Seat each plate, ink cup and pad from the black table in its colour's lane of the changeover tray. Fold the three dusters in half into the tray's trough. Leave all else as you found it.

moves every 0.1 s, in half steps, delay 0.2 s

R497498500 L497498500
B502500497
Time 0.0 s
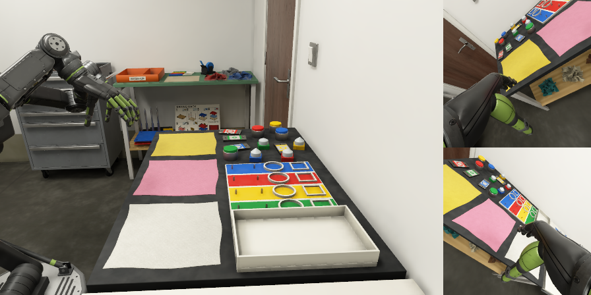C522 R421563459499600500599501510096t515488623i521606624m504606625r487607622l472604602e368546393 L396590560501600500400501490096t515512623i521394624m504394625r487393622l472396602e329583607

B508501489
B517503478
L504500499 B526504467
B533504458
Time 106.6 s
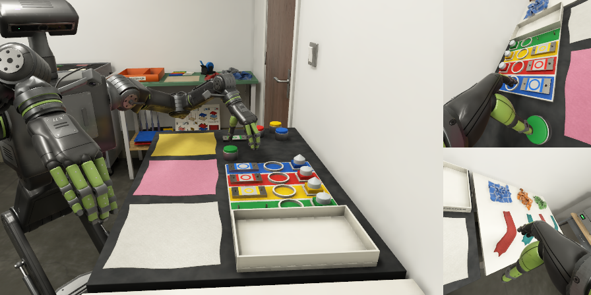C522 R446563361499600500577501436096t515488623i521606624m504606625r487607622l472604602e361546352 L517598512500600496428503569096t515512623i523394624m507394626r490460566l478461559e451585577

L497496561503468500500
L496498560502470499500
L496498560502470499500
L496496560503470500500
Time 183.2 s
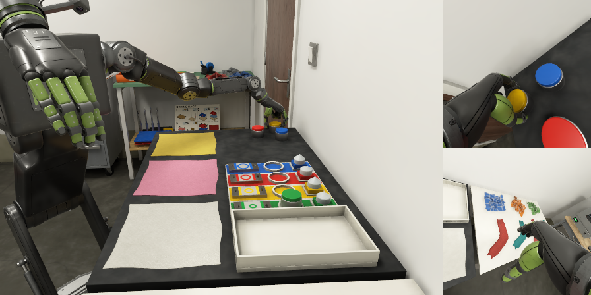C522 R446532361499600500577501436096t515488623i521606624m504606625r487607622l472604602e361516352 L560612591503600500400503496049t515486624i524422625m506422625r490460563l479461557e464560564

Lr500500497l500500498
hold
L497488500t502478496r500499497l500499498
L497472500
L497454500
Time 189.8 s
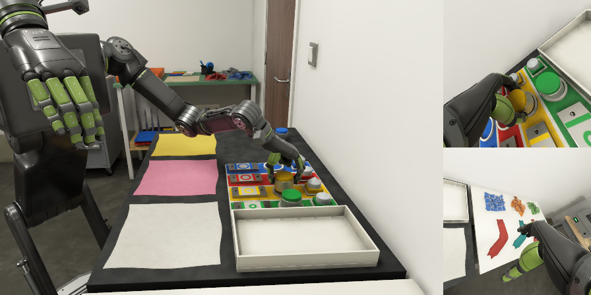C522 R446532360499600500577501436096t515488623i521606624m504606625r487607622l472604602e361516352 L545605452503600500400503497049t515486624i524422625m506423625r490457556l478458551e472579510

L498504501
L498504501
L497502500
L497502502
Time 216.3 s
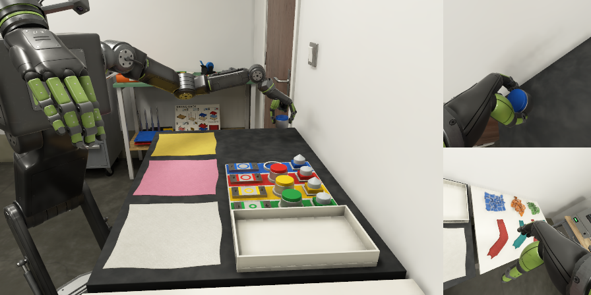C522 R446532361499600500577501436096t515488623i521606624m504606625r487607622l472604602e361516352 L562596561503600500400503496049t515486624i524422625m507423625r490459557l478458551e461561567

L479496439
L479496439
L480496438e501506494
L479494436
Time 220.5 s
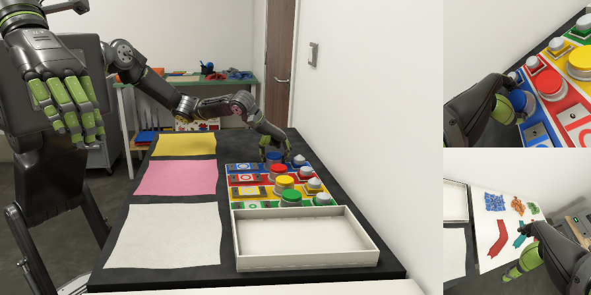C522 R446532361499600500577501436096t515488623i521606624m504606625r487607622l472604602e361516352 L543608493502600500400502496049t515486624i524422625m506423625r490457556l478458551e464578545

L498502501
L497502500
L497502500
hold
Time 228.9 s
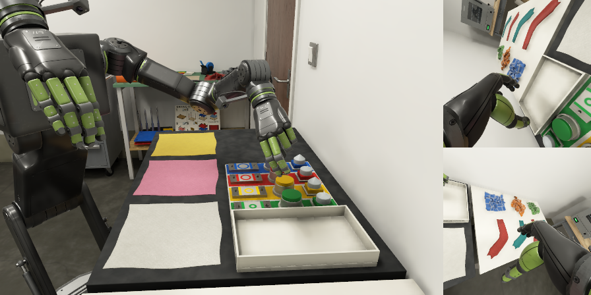C522 R446533361499600500577501437096t515488623i521606624m504606625r487607622l472604602e360516351 L534572414546588492518500598072t515497624i524410625m506409625r490460566l479461560e484556502

B480450524
B478445526
B477441528
B477440530
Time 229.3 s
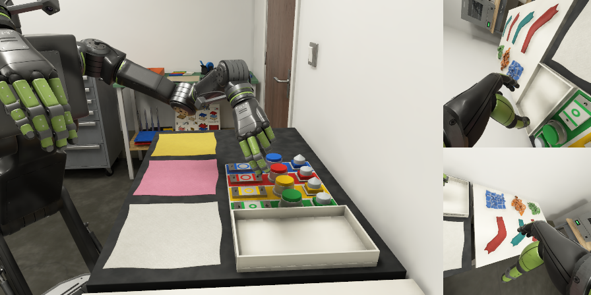C522 R435532356499600500581501441096t515488623i521606624m504606625r487607622l472604602e351516341 L520572415547588494512500599072t515497624i524410625m506409625r490460566l479461560e467557500

B478443528
B480448526
B482455522
B485463518
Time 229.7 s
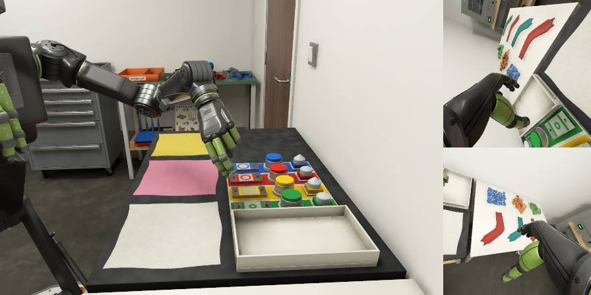C522 R420532346499600500586501449096t515488623i521606624m504606625r487607622l472604602e338516323 L499572413547588499502500600072t515497624i524410625m506409625r490460566l479461560e435556492

B489473513
B494484508
hold
hold
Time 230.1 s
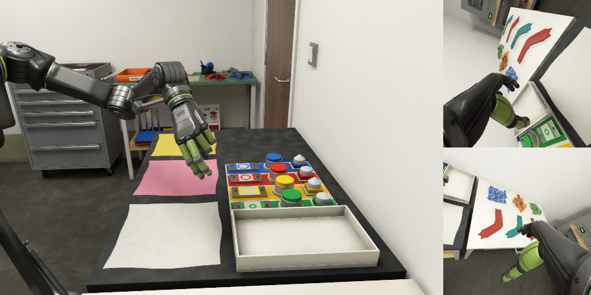C522 R413533341499600500589501454096t515488623i521606624m504606625r487607622l472604602e333516316 L488572412547588502497500600072t515497624i524410625m506409625r490460566l479461560e423556489

hold
hold
hold
hold
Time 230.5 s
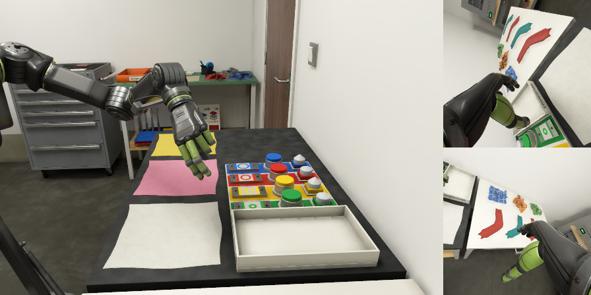C522 R414533342499600500589501454096t515488623i521606624m504606625r487607622l472604602e333516315 L489572413547588502497500600072t515497624i524410625m506409625r490460566l479461560e423556489

hold
hold
hold
hold
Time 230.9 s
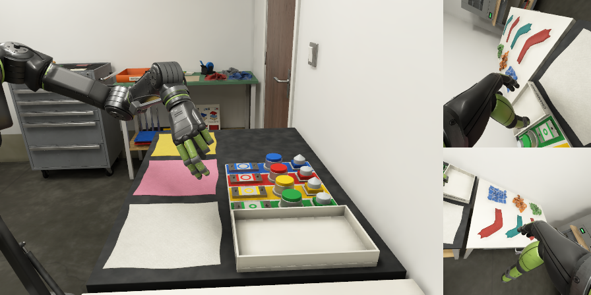C522 R413532341499600500589501454096t515488623i521606624m504606625r487607622l472604602e332516315 L488572412547588502497500600072t515497624i524410625m506409625r490460566l479461560e423557489

Lm500501500
Lt500503500i498496500m500511497
Lt500508500i495491500m499528486
Lt501513499i494490500m499543465
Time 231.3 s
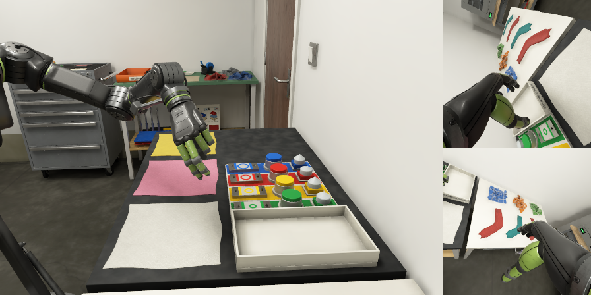C522 R413533341499600500589501454096t515488623i521606624m504606625r487607622l472604602e332516315 L489572412547588502497500600072t515497624i524410625m506410625r490460566l479461560e423556489

Lt500512499i493491499m500533458
Li495493498m501518464
Lt500503499
hold
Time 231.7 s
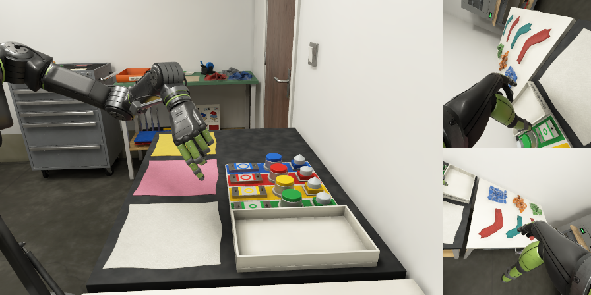C522 R413532341499600500589501454096t515488623i521606624m504606625r487607622l472604602e332516315 L489572412547588502497500600069t515509624i518398625m505452594r490460566l479461560e423556489

Lt500501500m500501498
hold
hold
hold
hold
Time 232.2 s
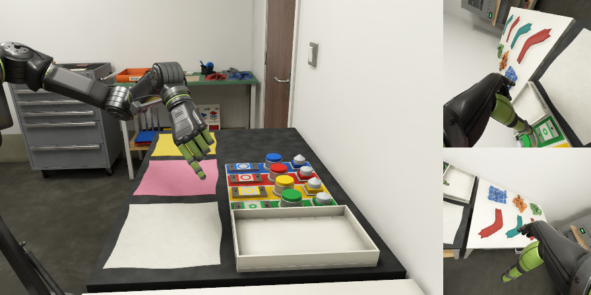C522 R413532341499600500589501454096t515488623i521606624m504606625r487607622l472604602e332516315 L489572412547588502497500600071t515512623i515396624m506456575r490460566l479461560e423556489

Ri499500500m500495500r500499500
Ri497500500m500471496r500482501l500495503
Ri495500500m501446477r501452490l503467506
Ri495500500m502446460r502437461l507440489
Rm502467455r502454449l507441460
Rm501489470r502480459l502468454
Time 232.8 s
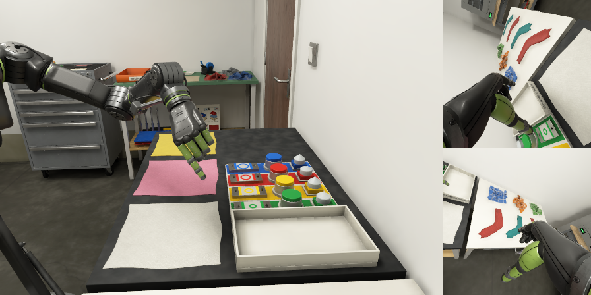C522 R413533341499600500589501454077t515488623i517605624m505555605r488559611l476571608e332516315 L489572412547588502497500600071t515512623i515396624m506456575r490460566l479461560e423556489

Rr501497482l501494468
Rl501501491
Rr500501495l501501496
hold
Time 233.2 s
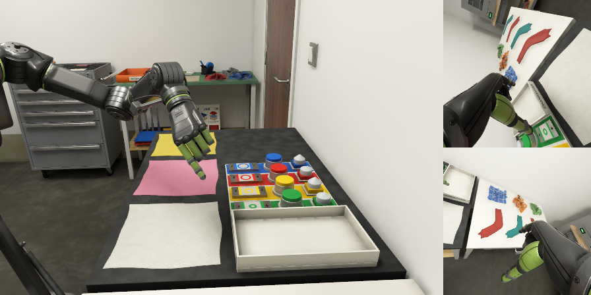C522 R413532341499600500589501454072t515488623i515605624m506544575r490539570l478539562e332516315 L489572412547588502497500600071t515512623i515396624m506456575r490460566l479461560e423556489

Rr500500498l500500498
Rr500500499l500500499
hold
R498498501502502499500
R501500504503504498500
R503500508506506498500
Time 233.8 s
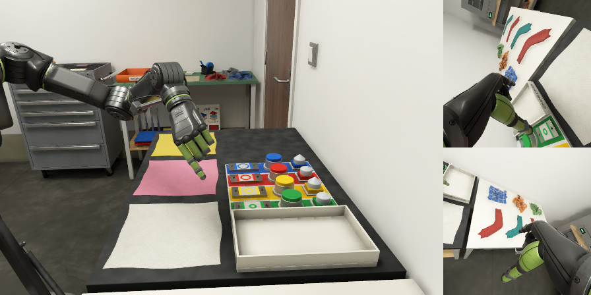C522 R413532341499600500589501454072t515488623i515605624m506544575r490540566l479539560e332516315 L489572412547588502497500600071t515512623i515396624m506456575r490460566l479461560e423556489

R505502511510508497500
R509504513514512495500
R512504516517516493500
R513504518520520493500e511502505
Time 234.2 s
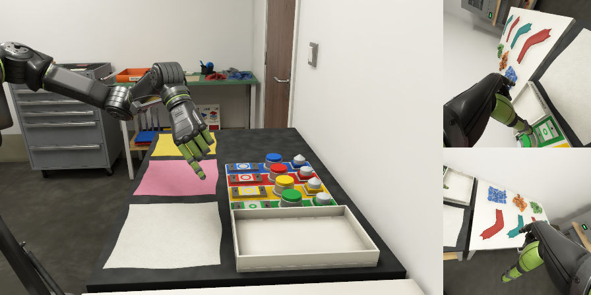C522 R414533343501600506586502449072t515488623i515605624m506544575r490540566l479539560e334517316 L489572412547588502497500600071t515512623i515396624m506456575r490460566l479461560e423556489

R515506521523522494500e511502505
R517508524527524493500e511506505
R519510526530528494500e515508507
R521508527531532492500e517514507
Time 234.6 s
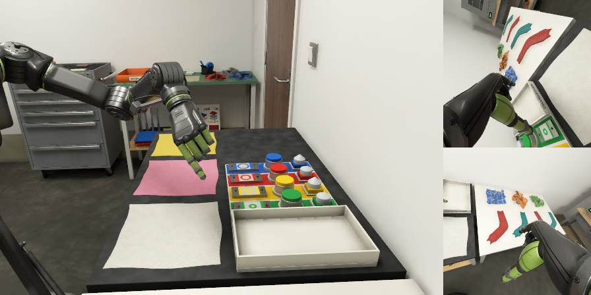C522 R418534347507598519579506439072t515488623i515605624m506544575r490540566l479539560e335518316 L489572412547588502497500600071t515512623i515396624m506456575r490460566l479461560e423556489

R523508528534534493500e519510509
R524510530537536493500e515514507
R524512530538540495500e519518509
R525508529541542495500e520514510
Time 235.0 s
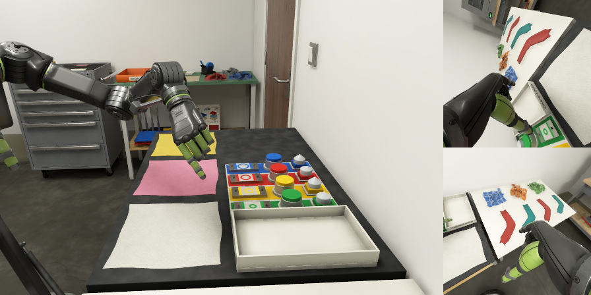C522 R423536354518590539563520425072t515488623i515605624m506544575r490540566l479539560e338520318 L489572412547588501497500600071t515512623i515396624m506456575r490460566l479461560e423556489

R528512529545544498500e521512512
R528512529546546499500e520516510
R526512530547550501500e521514512
R523514528548552502500e518516512
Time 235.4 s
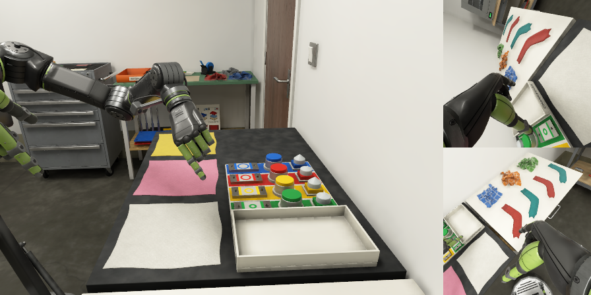C522 R431539362538572558535547419072t515488623i515605624m506544575r490540566l479539560e343524320 L489572412547588502497500600071t515512623i515396624m506456575r490460566l479461560e423557489

R523518528550552504500e519522513
R523516525549554507500e520522515
R521520527551556510500e520518515
R519522526553556512500e516518513
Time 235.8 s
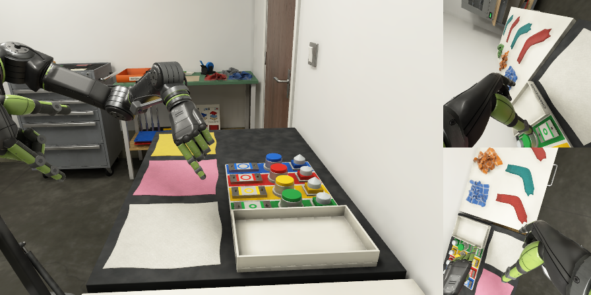C522 R437542368560552562503575434072t515488623i515605624m506544575r490540566l479539560e346528323 L489572412547588501497500600071t515512623i515396624m506456575r490460566l479461560e422556489

R516524526549556514500
R513524525549556517500
R511526526550556518500e516520516
R509528526551556520500e516518516
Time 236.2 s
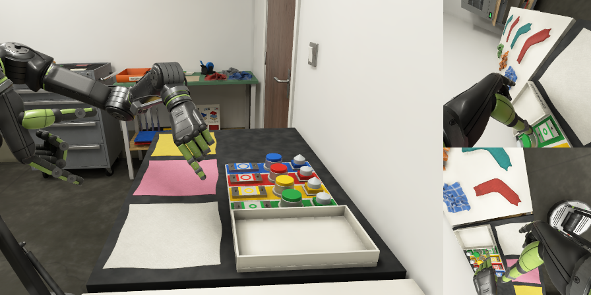C522 R443547373579538548473592471072t515488623i515605624m506544575r490540566l479539560e350532327 L489572412547588502497500600071t515512623i515396624m506456575r490460566l479461560e423557489

R505528528548554522500e517518517
R504528529547552525500e514520517
R501528529546552526500
R499528530544550528500
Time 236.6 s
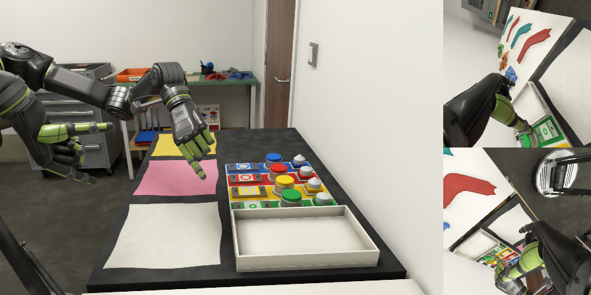C522 R445553378588538529457589514072t515488623i515605624m506544575r490540566l479539560e353535329 L489572413547588502497500600071t515512623i515396624m506456575r490460566l479461560e423557489

R498526531541548527500
R495526531540546528500e510516515
R492524533537544528500e509512513
R492522530534542527500
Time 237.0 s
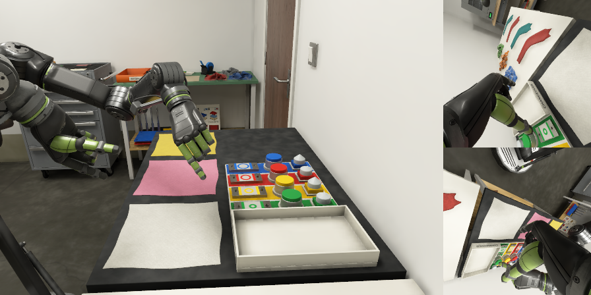C522 R445561385585553508455563563072t515488623i515605624m506544575r490540566l479539560e356540334 L489572413547588502497500600071t515512623i515396624m506456575r490460566l479461560e423557489

R492520530534538527500
R492516530533534526500
R491514529530532525500
R490512527525530524500
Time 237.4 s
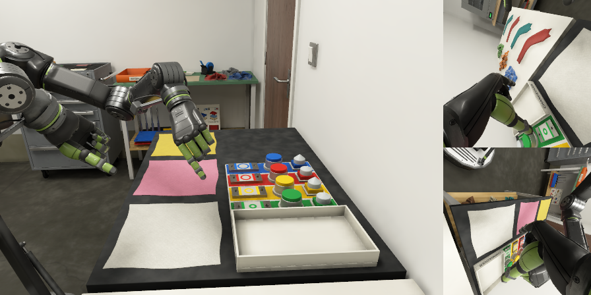C522 R444566390574567500465539585072t515488623i515605624m506544575r490540566l479539560e357543336 L489572413547588501497500600071t515512623i515396624m506456575r490460566l479461560e423556489

R491510526522526521500
R492508523521522519500e506504508
R492508520518520519500
R494504516515518514500
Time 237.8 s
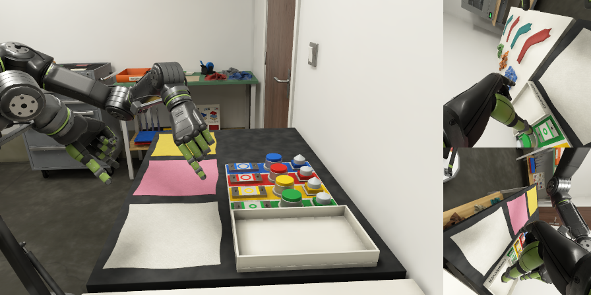C522 R442569396560580499481516597072t515488623i515605624m506544575r490540566l479539560e359546339 L489572413547588501497500600071t515512623i515396624m506456575r490460566l479461560e423556489

R495504513511514512500
R494502509509510509500
R495500506506506505500
hold
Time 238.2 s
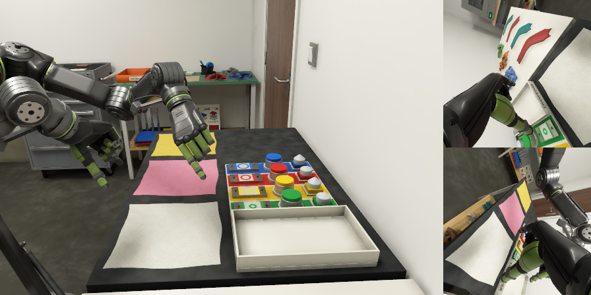C522 R441572401549587501494502600072t515488623i515605624m506544575r490540566l479539560e359547340 L489572413547588501497500600071t515512623i515396624m506456575r490460566l479461560e423556489

R496498501501502502500
hold
R497498500
hold
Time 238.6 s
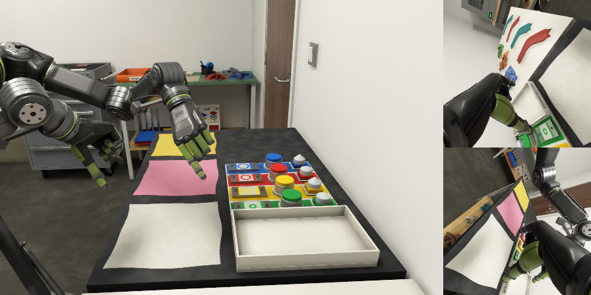C522 R440572401547588501497500600072t515488623i515605624m506544575r490540566l479539560e359547340 L489572413547588501497500600071t515512623i515396624m506456575r490460566l479461560e423556489

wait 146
R497500500 L497500500
R497512500e501516502 L497512500e500514497
R497530500e501534502 L497530500e502532496
R496544501e501546502 L496544501e499546496
R497550500e498548501 L497548500e498548497
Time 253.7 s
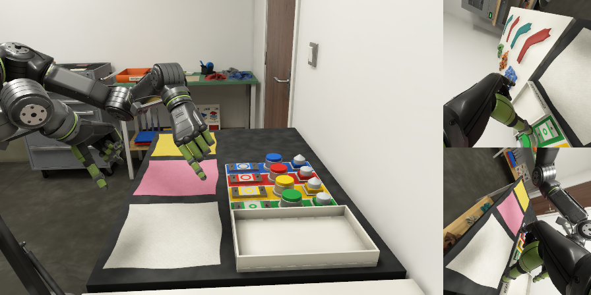C522 R440574401547588501497500600072t515488623i515605624m506544575r490540566l479539560e359551340 L489574413547588501497500600071t515512623i515396624m506456575r490460566l479461560e423560489

R497548500e498546501 L496548498e498544497
R496540498e501542502 L497540500e500540497
R496532498e503538500 L497532500e502538496
R497522500e503532500 L497522500e504532495
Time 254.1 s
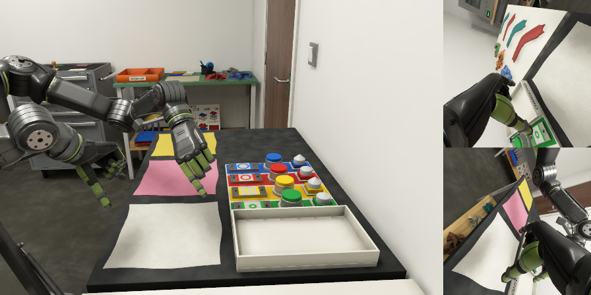C522 R440584402547588501497500600072t515488623i515605624m506544575r490540566l479539560e359558340 L489584413547588502497500600071t515512623i515396624m506456575r490460566l479461560e422568489

hold
hold
hold
hold
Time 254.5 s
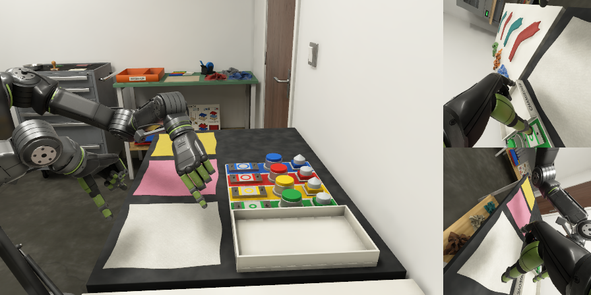C522 R440589402547588501497500600072t515488623i515605624m506544575r490540566l479539560e360564340 L489589413547588501497500600071t515512623i515396624m506456575r490460566l479461560e423574489

hold
hold
hold
hold
hold
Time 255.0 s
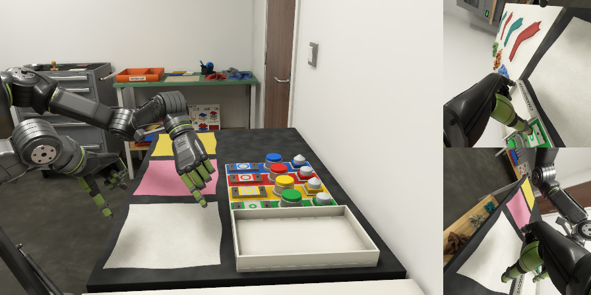C522 R440589402547588501497500600072t515488623i515605624m506544575r490540566l479539560e360564340 L489589413547588501497500600071t515512623i515396624m506456575r490460566l479461560e423574489

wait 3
R497506502t500510502i500484502 L497504500t500485501i500511501
R497512507t500512502i500483502 L497512500t500484501i500512501
R501518512t500512501i500485501 L498518501t500485501i500513501
R502522513t500510500i500489500 L498522501t500488500i500511500
R499526516t500509500i500489500 L498526501t500486500i500512500
R500528517t500510500i500489500 L498526501t500487500i500511500
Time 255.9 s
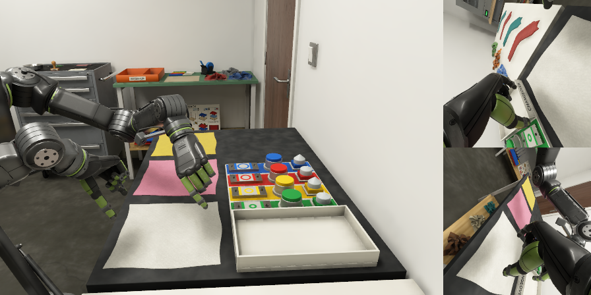C522 R440592403547588501497500600052t515499625i515589626m506544575r490540566l479539560e360566341 L489592413547588501497500600050t515497624i515408625m506456575r490460566l479461560e422575489

R500526517t500510500i500496500 L499524498t500499500i500502500
R499526516t500509500i500496500 L497526500t501495500i501505500m500500499r500500499l500500499
R500528514502498499500t500498500i500498500 L498528501t500499500i500505500r500499500l500499500
R500528514t500504499i501489498m500500498r500500499l500500499 L498526501i500505500l500499500
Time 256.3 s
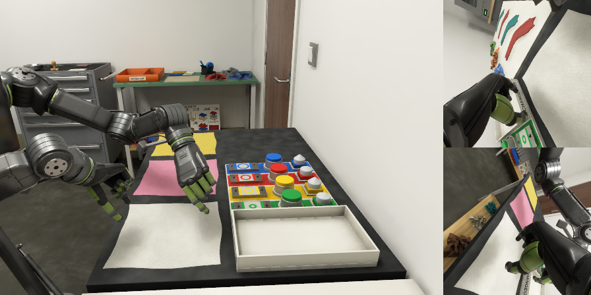C522 R441599407547589501497500600034t515512625i515578626m506544575r490540566l479539560e360570344 L489599413547588501497500600033t515485625i515419626m506456575r490460566l479461560e420578489

R500528514i500499500m500500499r500500499l501500500 L497526500t500497499i500504499l500500501
R499528513r500501500 L497526500t501488498i501512498m500500498r500500498l500500498
R499528508t500504500i499500500r500500501 L497526500t500499500i500501500m500500501r500501500l500501500
R498528504t500502500i500501500m500500501 L497526500i500497501
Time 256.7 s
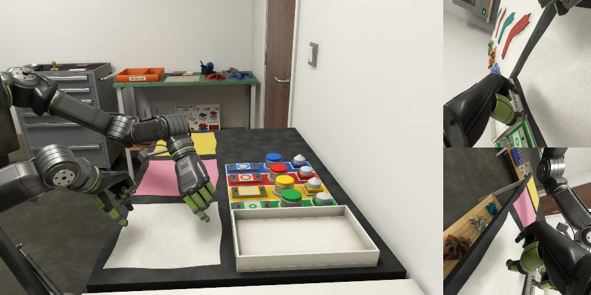C522 R442606410547588502496500600027t515516624i516572625m506544573r490540566l479539559e360573347 L489605413547588501497500600026t515481624i515425625m506457574r490459566l479461560e419581490

R497528502i500501500 L497524500i499494501r500500501
R497526500499500498500 L497522500
R497520500 L497516500
R497512500 L497510500
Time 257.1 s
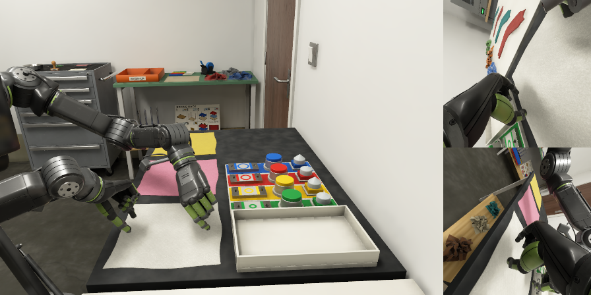C522 R442612411547588502496500600026t515518624i516575625m506544574r490540567l479539560e360576348 L490611413547588502497500600025t515481624i515425626m506457574r490460566l479461559e418583490

R497504500 L497504500
hold
hold
hold
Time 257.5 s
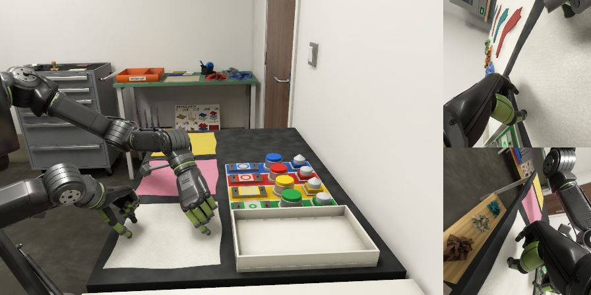C522 R442615411547588502496500600026t516518624i515575625m506544574r490540567l479539560e359577348 L490614413547588502497500600026t515481624i515425626m506457574r490460566l479461559e417584490

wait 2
R496496498 L498496497
R493494497
L496496498
hold
R498498501
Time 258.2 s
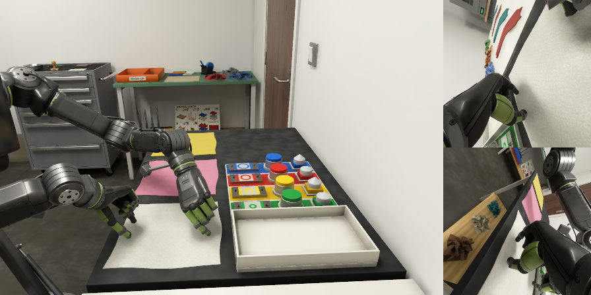C522 R441615411547588502496500600026t516518624i515575625m506544574r490540567l479539560e359577348 L490614413547588502497500600026t515481624i515425626m506457575r490460566l479461559e417584489

hold
R501502502 L500502500
R501506502503498500500 L503506500498500501500
R501508502 L502506499
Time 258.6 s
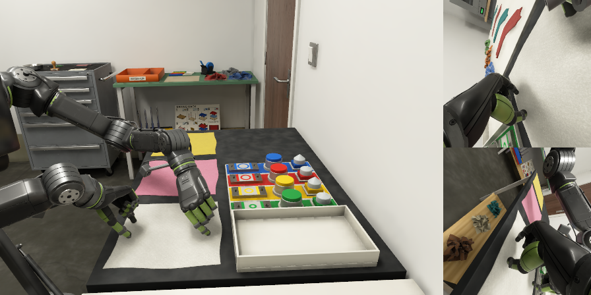C522 R441615411547588502496500600026t516518624i515575625m506544574r490540567l479539560e359577348 L490614413547588502497500600026t515481624i515425626m506457575r490460566l479461559e417584489

R502506499 L502504499
R500504500 L500506500
R500504500
R502506499
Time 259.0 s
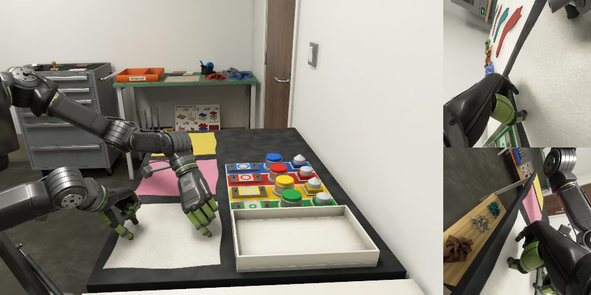C522 R442616412547588503495499600026t515518624i515575625m506544574r490540567l479539560e359578349 L490615413547588501497501600026t515482624i515425625m506457575r490460566l479461559e417584489

hold
hold
R500504500t499500501 L501506502
Li500499500
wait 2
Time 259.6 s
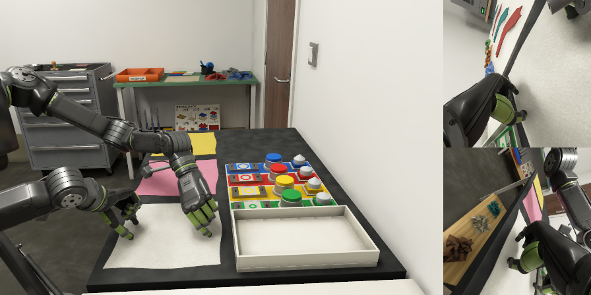C522 R442616412547588503495499600026t515519624i515575625m506544574r490540567l479539560e360577349 L490615413547588501497501600026t515482624i515425625m506457575r490460566l479461559e417584488

hold
R502504499500500500500
R502504499497502500500t501499500 L500506500502500499500
R500504500
Lt500499500
Ri499500500 Li500499500
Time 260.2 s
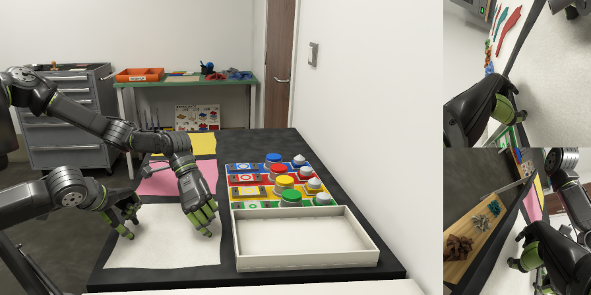C522 R442616412547588502496500600026t515518625i515575625m506544574r490540567l479539560e360577350 L490615413547588501496500600027t515482624i515425625m506457575r490460566l479461560e417584488

Ri499501500
R500506497t501500500 Lt500498500
Li500498500
Rt501500500 L501506502
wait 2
Rt501505500i500495500 Lt500495500i500504500
L500506500503500500500
hold
R500504500t500506500i500494500 Lt500495500i500504500
